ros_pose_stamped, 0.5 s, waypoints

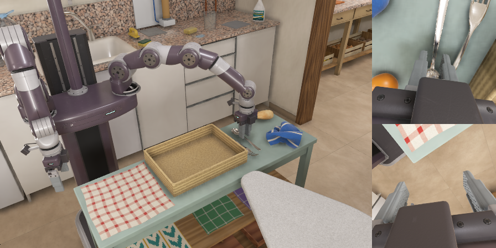R 339 -200 99, -1 0 -100, 92 -39 -1, 94. L 445 572 30, -1 -1 -100, -1 -100 1, 24. Base. Camera 1292 -233 844, -72 43 -55, 54 84 -5
right_pose: {position: {x: 0.3392, y: -0.2003, z: 0.0995}, orientation: {x: -0.834, y: -0.552, z: 0.004, w: 0.005}}
right_gripper: {position: 0.0940}
left_pose: {position: {x: 0.4449, y: 0.5719, z: 0.0303}, orientation: {x: 1.000, y: -0.005, z: -0.003, w: 0.003}}
left_gripper: {position: 0.0239}
base: {forward: 0.0000, left: 0.0000, turn_left: 0.000}

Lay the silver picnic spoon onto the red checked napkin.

left_pose: {position: {x: 0.4450, y: 0.5714, z: 0.0103}, orientation: {x: 1.000, y: -0.005, z: -0.003, w: 0.003}}
base: {forward: -0.0001, left: 0.0000, turn_left: 0.000}
